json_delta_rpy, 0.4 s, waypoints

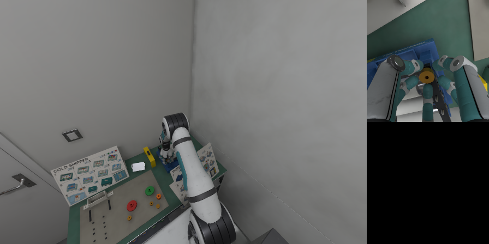R 622 -104 146, 0 0 -100, 96 29 0, 36, tips 0 -26 146, 25 -8 146, 16 21 146, -15 21 146, -24 -8 146. Base. Camera 16 138 1033, 67 -44 -60, -55 -83 0

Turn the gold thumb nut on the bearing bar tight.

{"arm": {"position": {"x": -0.7, "y": -0.1, "z": -0.5}, "rotation": {"roll": 0.0, "pitch": 0.0, "yaw": 48.6}, "thumb": {"thumb_x": 0.0, "thumb_y": -0.1, "thumb_z": 0.0}, "index": {"index_x": -0.5, "index_y": 0.2, "index_z": 0.0}, "middle": {"middle_x": 0.3, "middle_y": 0.7, "middle_z": 0.0}, "ring": {"ring_x": 0.6, "ring_y": -0.4, "ring_z": -0.4}, "little": {"little_x": 0.3, "little_y": 0.2, "little_z": 0.0}}, "base": {"forward": 0.0, "left": 0.1, "turn_left": 0.0}}
